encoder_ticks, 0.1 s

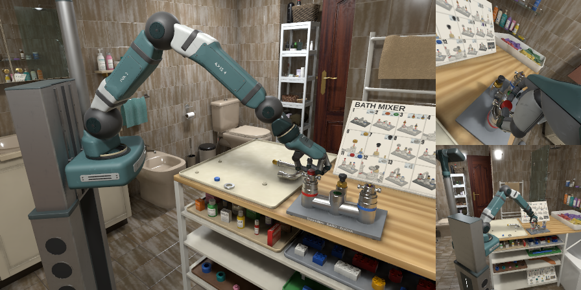R joints 17 36 97 9 23, 679 -156 996, 13 21 -97, 82 -57 -1, 8, tips 19 30 107, 19 62 108, 6 45 63. Torso joints 671. Base. Camera 357 -924 1359, 6 95 -31, 100 -8 -4
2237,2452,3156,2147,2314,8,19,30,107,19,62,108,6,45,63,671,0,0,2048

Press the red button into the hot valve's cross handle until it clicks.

2237,2462,3156,2137,2314,0,18,37,103,20,53,104,6,45,63,671,0,0,2048
